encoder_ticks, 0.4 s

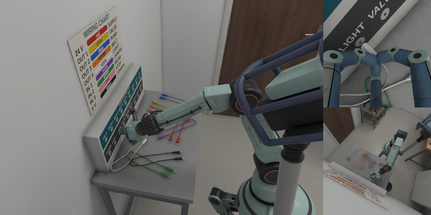R joints -21 10 100 -59 32 -141, 606 114 71, 68 -17 -72, -70 -46 -55, 1, tips 0 -9 129, 9 2 133, -8 2 134. Torso joints 89. Base. Camera 131 664 829, 35 -68 -64, -89 -45 -2
1813,2167,3182,1380,2407,449,1,0,-9,129,9,2,133,-8,2,134,89,0,0,2048

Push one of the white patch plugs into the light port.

1824,2172,3203,1246,2342,568,0,0,-7,128,-4,-2,124,5,-3,124,89,0,0,2048
